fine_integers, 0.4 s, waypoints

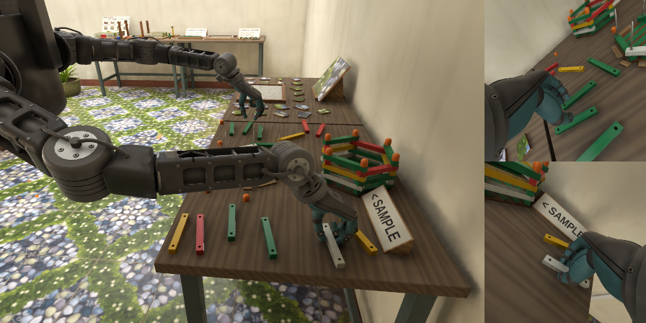R 749 -433 818, 0 -1 -100, 99 -13 0, 17, tips 15 30 124, 24 62 126, 6 63 126, -10 40 66. L 692 226 866, 0 0 -100, -92 40 0, 28, tips 15 -26 124, 24 -68 125, 6 -68 125, -10 -40 66. Base. Camera 482 -897 1280, 13 87 -48, 99 -16 -1
74939,-43311,81781,23570,20649,-41,1729,1496,3016,12447,2372,6238,12588,600,6252,12595,-1007,4046,6605,69201,22559,86585,17145,-26293,16,2750,1464,-2550,12434,2381,-6792,12531,625,-6809,12489,-985,-4003,6603,0,0,0

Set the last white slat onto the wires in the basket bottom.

74917,-43323,81779,23528,20643,-46,0,1587,3610,12286,2301,5703,12455,605,5772,12463,-1009,4055,6522,69135,22616,86627,17145,-26293,16,2785,1468,-2603,12453,2379,-6856,12540,623,-6875,12504,-987,-4003,6613,-18,-47,7
